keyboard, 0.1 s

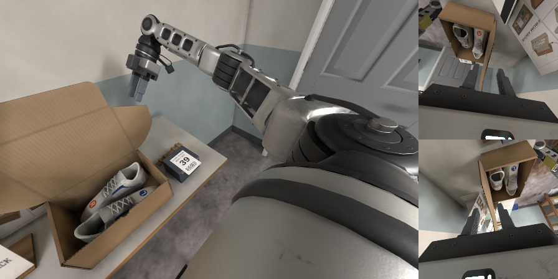R -254 218 447, -41 79 -46, 74 0 -67, 40. L -547 216 126, 41 79 46, -74 -1 67, 40. Base. Head -48 44. Camera 552, 0 69 72, 100 0 0

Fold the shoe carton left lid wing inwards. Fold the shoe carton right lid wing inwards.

R> f10 x3 L> f10 x3
